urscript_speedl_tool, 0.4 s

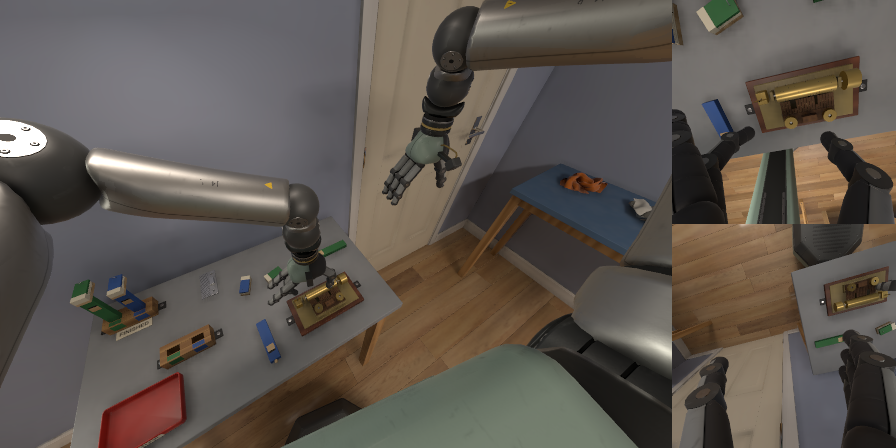R 205 344 466, 0 100 0, -94 0 -34, 126, tips 0 -75 145, 23 74 147, 0 74 147, -23 74 147. L -70 558 303, -1 100 0, 97 1 23, 76, tips 0 52 145, 23 -103 129, 0 -42 147, -23 -103 129. Base. Camera 695, 0 71 70, 100 0 0

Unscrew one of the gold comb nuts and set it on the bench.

speedl(in_tool([0.000, -0.001, 0.000, 0.00, 0.00, 0.00]), a=5) # right
rq_move(0) # right
set_thumb([0.000, 0.000, 0.000]) # right
set_index([0.000, 0.000, 0.000]) # right
set_middle([0.000, 0.000, 0.000]) # right
set_ring([0.000, 0.000, 0.000]) # right
speedl(in_tool([-0.033, 0.025, 0.049, -0.01, -0.01, 0.02]), a=5) # left
rq_move(159) # left
set_thumb([0.000, -0.024, 0.001]) # left
set_index([0.000, 0.000, 0.000]) # left
set_middle([0.000, 0.026, 0.000]) # left
set_ring([0.000, 0.000, 0.000]) # left
set_base([0.000, 0.000, 0.000])
